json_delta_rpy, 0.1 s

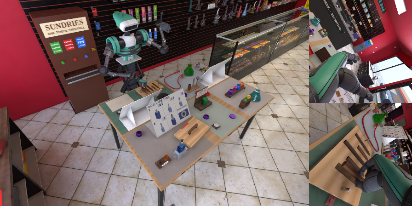R 440 -96 57, 34 -1 -94, 3 100 0, 6, tips 15 32 124, 15 62 126, 6 43 71, -10 41 63, -21 39 57. L 449 179 688, 56 -82 14, -83 -53 18, 96, tips 15 12 123, 21 -106 124, 4 -106 125, -13 -107 122, -28 -104 102. Base. Camera 1730 -935 1136, -61 46 -65, 62 79 -2

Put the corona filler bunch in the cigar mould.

{"right": {"position": {"x": 0.2, "y": 0.0, "z": -2.7}, "rotation": {"roll": -0.1, "pitch": -0.5, "yaw": 0.2}, "grip": 0.00}}
